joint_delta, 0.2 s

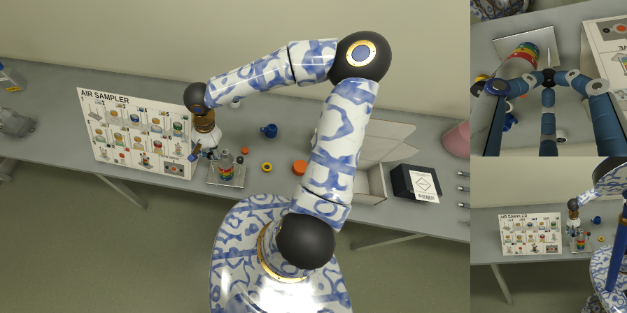R joints -150 -50 -99 122 -58 63 47, 380 192 167, 0 0 -100, 83 56 0, 16, tips 0 -16 147, 14 8 147, -14 8 147. Torso joints 574. Base. Head -6 60. Camera 6 144 782, 50 -5 -87, -10 -99 0

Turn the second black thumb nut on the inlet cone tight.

R501469514501473522368501t500500500i500500500m500500500 B500500500
